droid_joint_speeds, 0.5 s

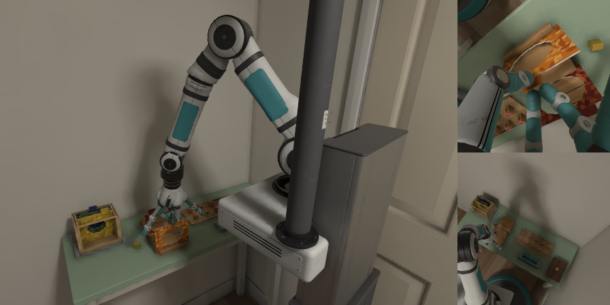R joints -28 30 128 -18 16 54, 448 187 137, 14 -2 -99, 98 -14 15, 12, tips 0 -14 146, 112 -36 129, 9 11 147, -8 11 147, -109 -35 133. Torso joints 793. Camera -306 628 711, 68 -65 -34, -68 -73 2

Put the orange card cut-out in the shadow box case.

[0.00, 0.02, 0.00, -0.01, -0.01, 0.02, 1.00, 0.000, 0.010, 0.000, 0.000, 0.000, 0.000, -0.010, -0.013, 0.004, 0.008, -0.010, 0.005, 0.000, 0.000, 0.000, 0.000]
